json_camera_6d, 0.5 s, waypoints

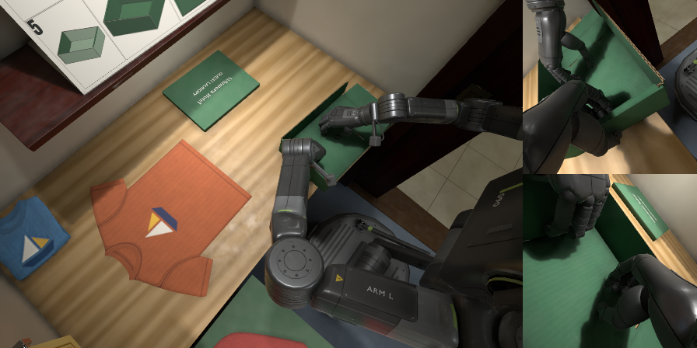R 238 -131 966, -9 35 93, -95 -32 3, 27, tips 16 29 122, 20 71 125, 4 71 125, -12 73 122, -28 75 110. L 145 -22 906, -14 43 89, -69 60 -40, 23, tips 15 -28 123, 21 -65 124, 4 -67 124, -13 -66 121, -28 -68 109. Base. Camera 857, 6 -35 -93
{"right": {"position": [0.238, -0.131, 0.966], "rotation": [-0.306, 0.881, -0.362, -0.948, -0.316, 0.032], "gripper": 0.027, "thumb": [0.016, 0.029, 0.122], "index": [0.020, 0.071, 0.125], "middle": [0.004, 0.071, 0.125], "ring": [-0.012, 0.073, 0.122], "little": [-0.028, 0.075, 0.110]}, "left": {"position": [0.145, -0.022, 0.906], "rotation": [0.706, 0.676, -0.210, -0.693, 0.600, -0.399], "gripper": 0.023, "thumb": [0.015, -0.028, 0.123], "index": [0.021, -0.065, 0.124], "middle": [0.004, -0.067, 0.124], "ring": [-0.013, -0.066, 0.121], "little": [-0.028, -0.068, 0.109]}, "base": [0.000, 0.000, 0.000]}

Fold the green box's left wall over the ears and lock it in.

{"right": {"position": [0.242, -0.124, 0.981], "rotation": [-0.304, 0.883, -0.358, -0.951, -0.304, 0.058], "gripper": 0.034, "thumb": [0.015, 0.022, 0.124], "index": [0.021, 0.071, 0.125], "middle": [0.004, 0.072, 0.125], "ring": [-0.012, 0.074, 0.122], "little": [-0.027, 0.076, 0.109]}, "left": {"position": [0.143, -0.020, 0.904], "rotation": [0.703, 0.678, -0.216, -0.700, 0.606, -0.378], "gripper": 0.000, "thumb": [0.020, -0.068, 0.104], "index": [0.020, -0.044, 0.117], "middle": [0.005, -0.056, 0.120], "ring": [-0.012, -0.059, 0.119], "little": [-0.028, -0.065, 0.109]}, "base": [0.000, 0.000, 0.000]}
